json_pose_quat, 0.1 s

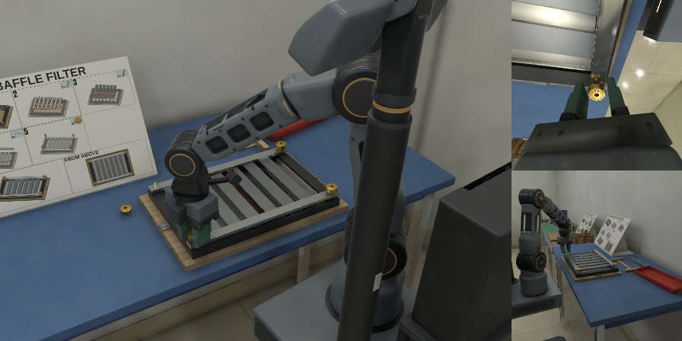R 312 244 51, 0 -1 -100, -98 -22 1, 33. Base. Camera -434 637 766, 67 -49 -56, -58 -81 1
{"arm": {"position": [0.312, 0.244, 0.051], "rotation": [0.004, 0.781, -0.624, 0.001], "gripper": 0.033}, "base": [0.000, 0.000, 0.000]}

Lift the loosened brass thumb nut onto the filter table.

{"arm": {"rotation": [0.004, 0.624, -0.781, 0.000], "gripper": 0.000}}
